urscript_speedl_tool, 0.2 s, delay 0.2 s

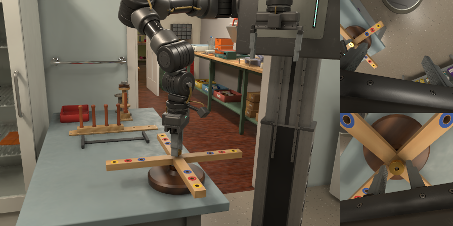R 26 372 903, 0 100 0, -30 0 -95, 38. L 300 85 921, 0 100 0, 87 0 -50, 110. Base. Camera 1300, 0 27 96, 100 -1 0

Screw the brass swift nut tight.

speedl(in_tool([0.001, 0.002, 0.000, 0.00, 0.00, -0.13]), a=5) # right
rq_move(251) # right
speedl(in_tool([0.000, 0.000, 0.000, 0.00, 0.00, 0.00]), a=5) # left
rq_move(0) # left
set_base([0.000, 0.000, 0.00])
